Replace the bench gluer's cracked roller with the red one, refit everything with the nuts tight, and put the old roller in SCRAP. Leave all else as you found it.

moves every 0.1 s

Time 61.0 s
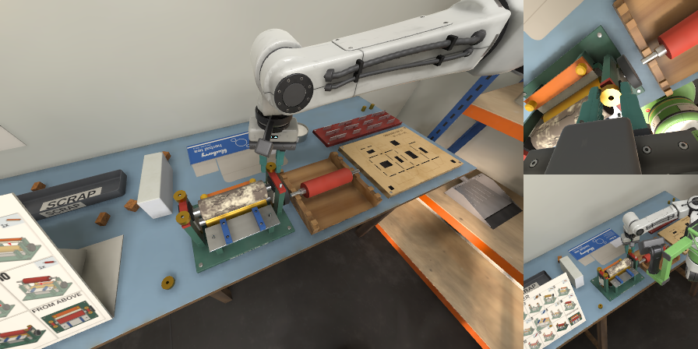C550 R502580324500600500600500506026e586507310 E475550

R500500500500443500500e502507501
R500500500500443500500
R500500500500443500500e500506501
R500500500500443500500
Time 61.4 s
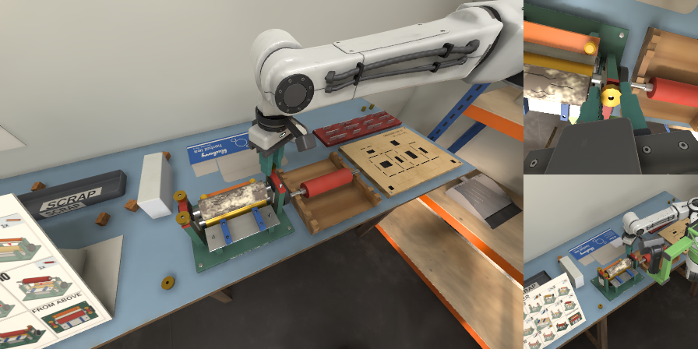C550 R502580324500600500562500578026e587511310 E475550

R500500500500443500500e500507501
R500500500500443500500
R500500499500444500500e500506501
R500500499500444500500
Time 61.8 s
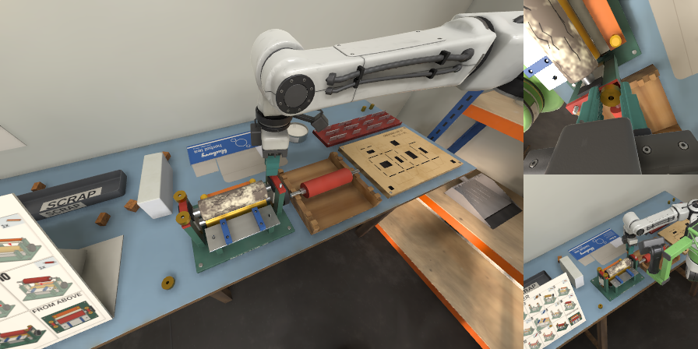C550 R502581324500600500484500599026e587514310 E475550

R500500499500443500500e501504500
R500500499500443500500
R500500499500443500500
R500500499500443500500e499506501
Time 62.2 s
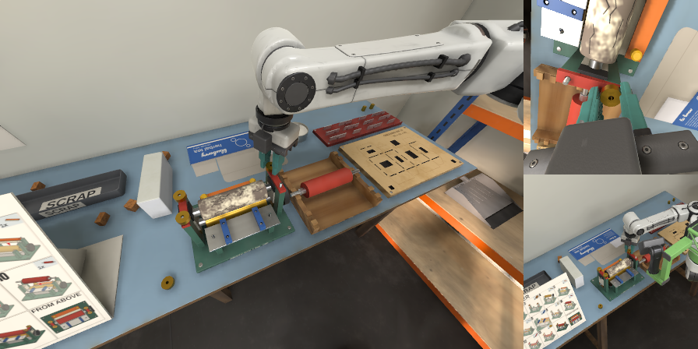C550 R502580324500600500416500555026e588516311 E475550

R500499499500443500500
R500499499500443500500e501503500
R500499499500443500500
R500499499500443500500e501504500
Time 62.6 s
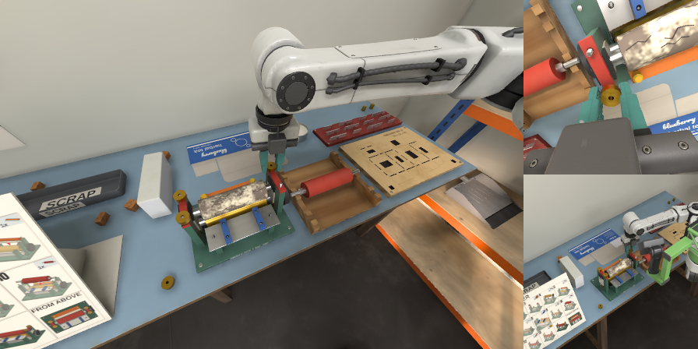C550 R502580324500600500403500474026e588518311 E475550

R500499499500443500500
R500499499500443500510e501503500
R500499499500443500508
R500499499500447500500
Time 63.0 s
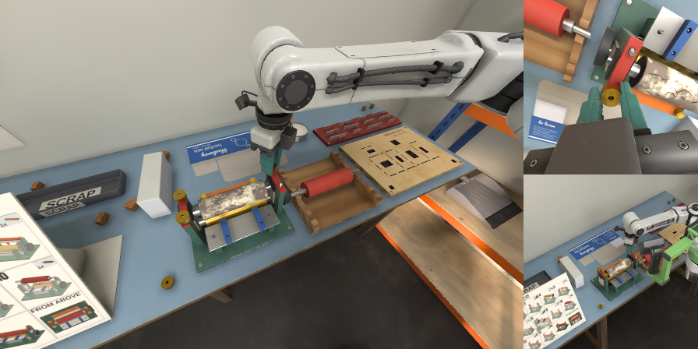C550 R502580324500600500454500411026e588520311 E475550

R501499499500466500500e500500500
hold
R500500500500498500500
hold
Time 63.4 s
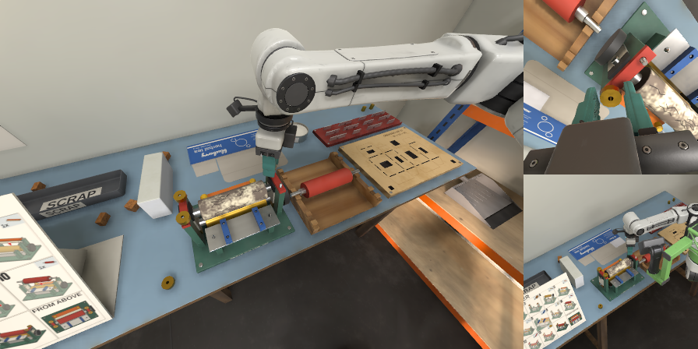C550 R502580324500600500473500404034e588521311 E475550

hold
hold
R500499500500523500500
R500499500500547500500
R500500500500556500500e499496500
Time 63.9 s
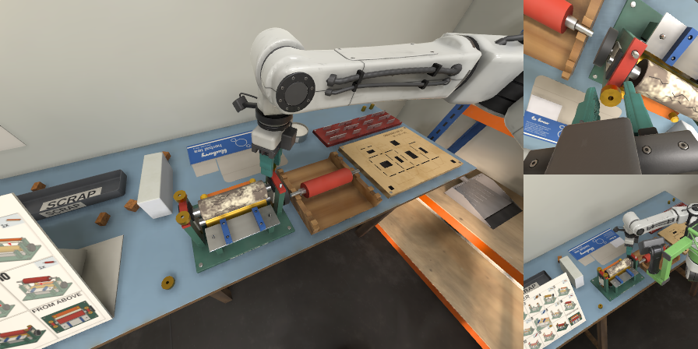C550 R502580324500600500443500418034e587521311 E475550

R500500500500556500500
R500499500500556500500e501492499
R500500499500557500500
R501499499500557500500
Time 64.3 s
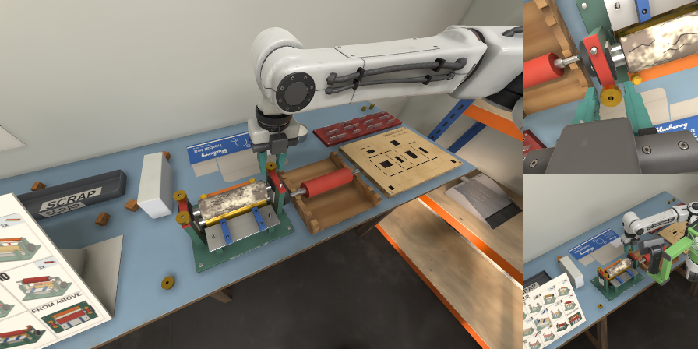C550 R502580324500600500401500487034e587518311 E475550

R500500500500557500500e499496500
R500500500500557500500
R500500500500556500500e500491499
R500499500500556500500
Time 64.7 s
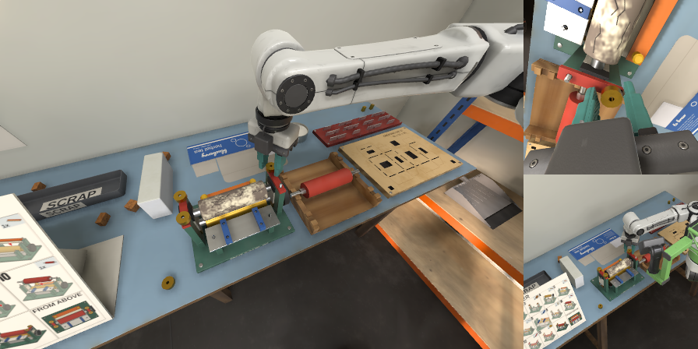C550 R502580324500600500423500564034e587516311 E475550

R500499500500557500500
R500500500500557500500e498496500
R501500500500556500500
R500499500500556500500e499492499
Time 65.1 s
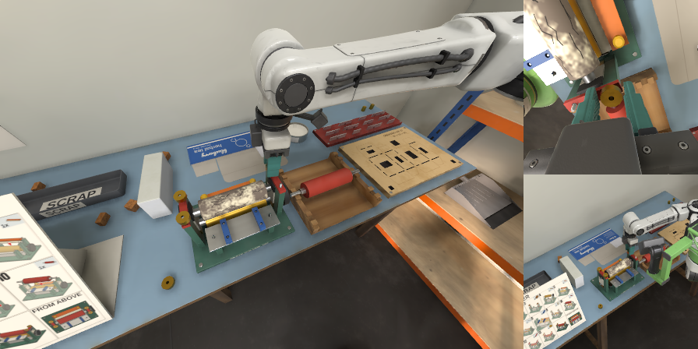C550 R502580324500600500496500600034e587514310 E475550

R500499500500557500500
R500499499500557500500e499491499
R500500499500556500500
R500500500500556500500e499492499
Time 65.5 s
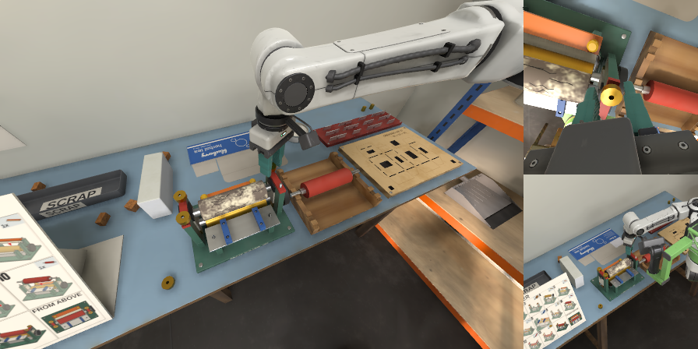C550 R502580324500600500571500570034e587511310 E475550

R500500500500557500500
R500499500500557500500e498492499
R500499500500556500500
R500500500500556500500e500490498
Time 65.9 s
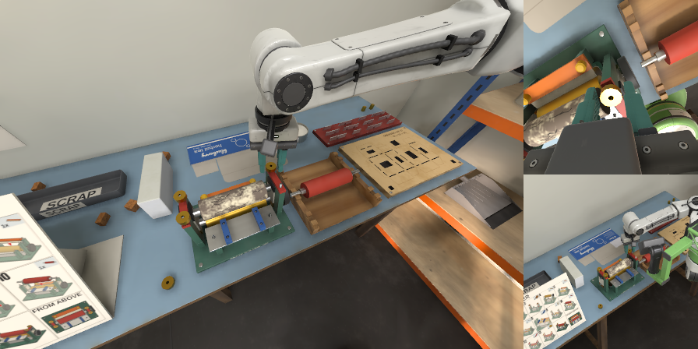C550 R502580324501600500600499495034e586507310 E475550

R500500500500557501500
R500499500501557500500
R500499499500553500466e498490498
R500500499500534500500
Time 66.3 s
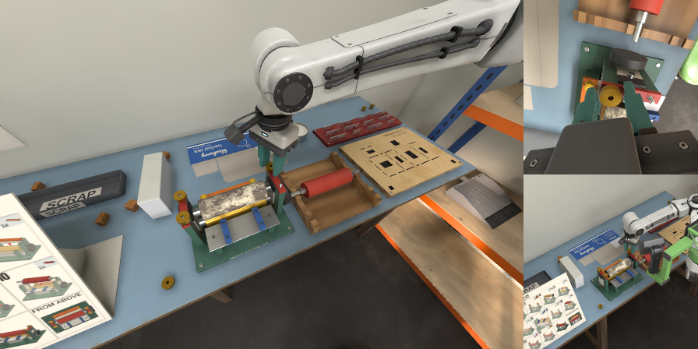C550 R502580324500600500565500424034e585503309 E475550

R500500500500511500500
R500500500500481500500
R500500499500456500500
R501500499500445500500e503508501
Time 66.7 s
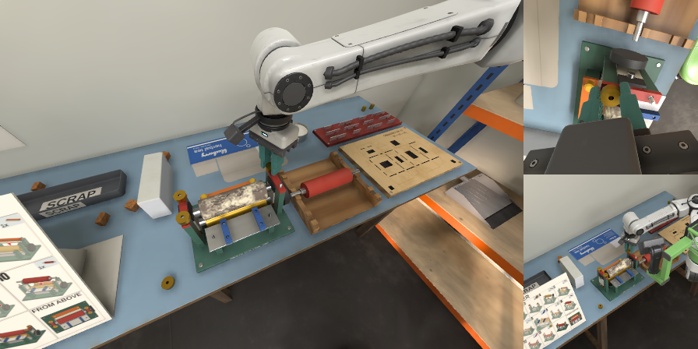C550 R502580324500600500578500438024e586505309 E475550

R500500500500443500500
R500500500500443500500
R500499500500443500500e502508501
R500499500500443500500
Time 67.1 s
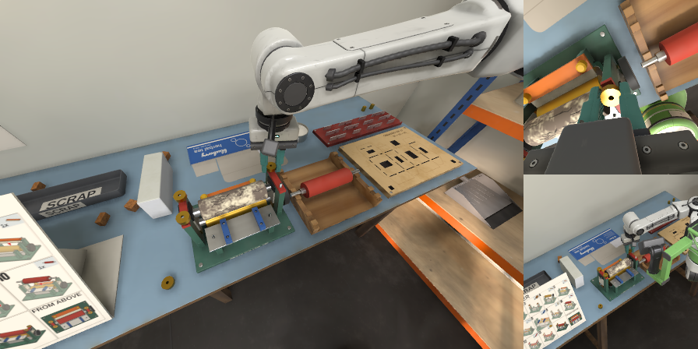C550 R502580324500600500599500517024e586508310 E475550

R500499500500443500500e501506501
R500499500500443500500
R500499499500443500500
R500499499500444500500e499506501
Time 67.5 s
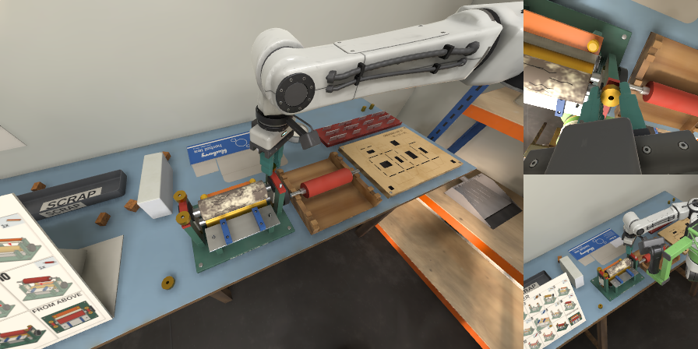C550 R502580324500600500554500584024e587512310 E475550

R500499499500443500500
R500499499500443500500e499505501
R500499499500443500500
R500499499500443500500e499505501
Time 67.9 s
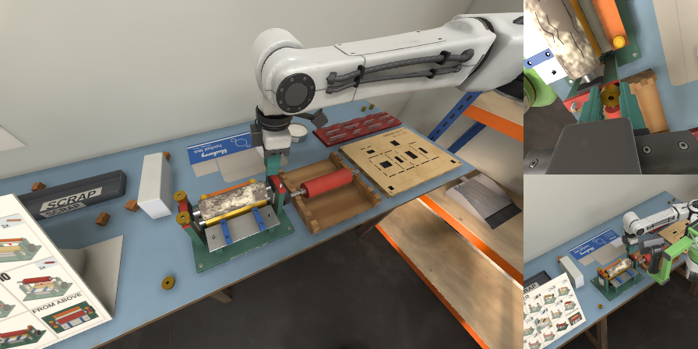C550 R502580324500600500474500597024e587515310 E475550

R500499499500443500500
R500499499500443500500e501503500
R500499499500443500500
R500499499500443500500
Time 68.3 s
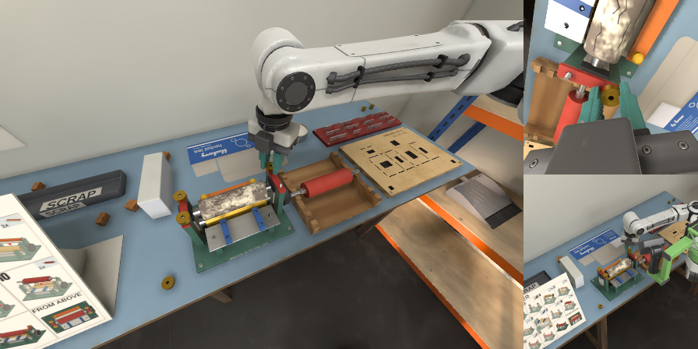C550 R502580324500600500411500545024e588517311 E475550

R500499499500443500500e501504500
R500499499500443500500
R500498499500443500500e501502500
R500498499500443500500
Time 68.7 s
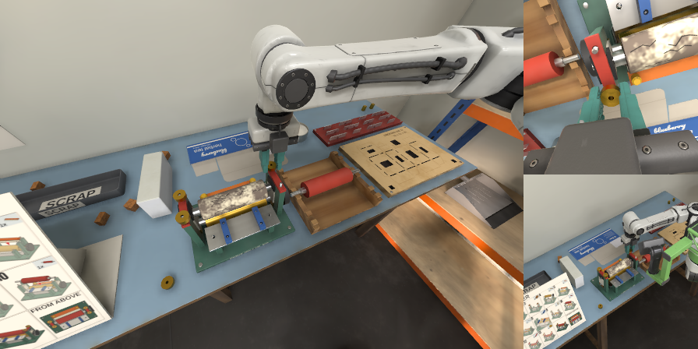C550 R502579324500600500407500464024e588518311 E475550

R500497499500443500500
R500497499500443500500e501501500
R500496499500447500500
R500497499500467500500
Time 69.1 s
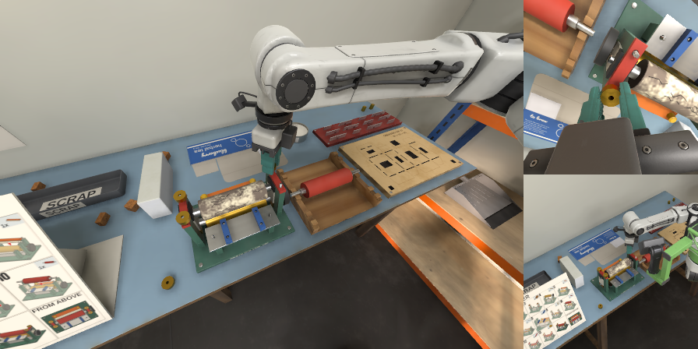C550 R502579324500600500462500407024e587520311 E475550

R500500500500488500500
R500500500500498500500
hold
R500498500
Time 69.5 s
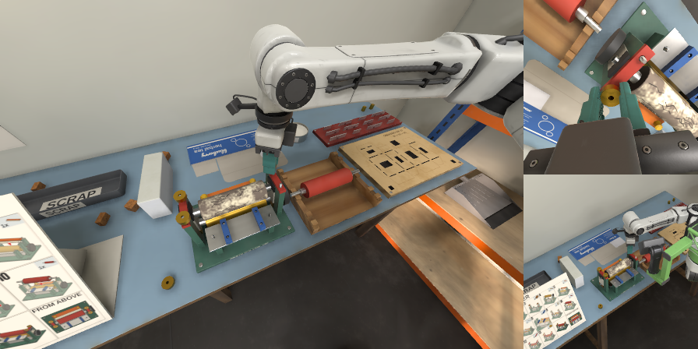C550 R502579324500600500473500404024e587521311 E475550

R500493500500501500500
R501487501500503500500
R503485504500507500500
R505486509500511500500
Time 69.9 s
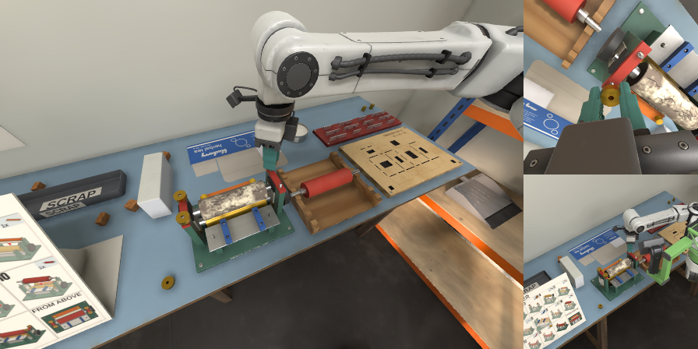C550 R503575325500600500468500405024e588519311 E475550

R507491515500520500500e505491497
R509497520500530500500e505492497
R511504524500540500500e504498498
R512508527500547500500e505501498
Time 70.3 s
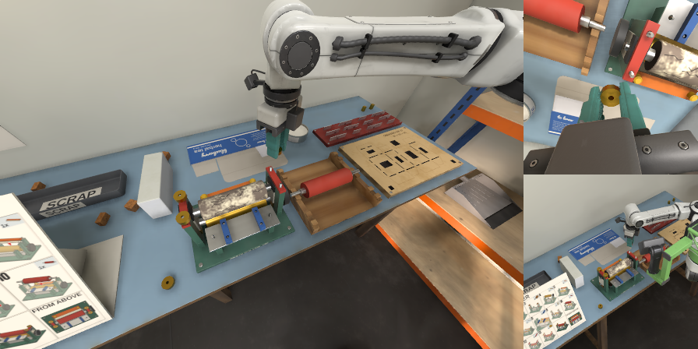C550 R507573333500600500432500427024e589516310 E475550

R512512528501551500500e503503499
R513513527501552500500e503503499
R513515526500553500500e501504500
R512516526500553500500
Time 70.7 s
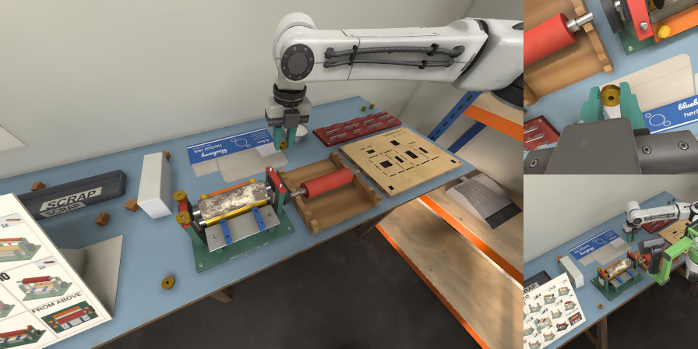C550 R512579344500600500400500494024e591517309 E475550

R511517526501553500500
R512517526501553500500e498509502
R512518525500553500500e497507502
R511518525500553500500e496507502
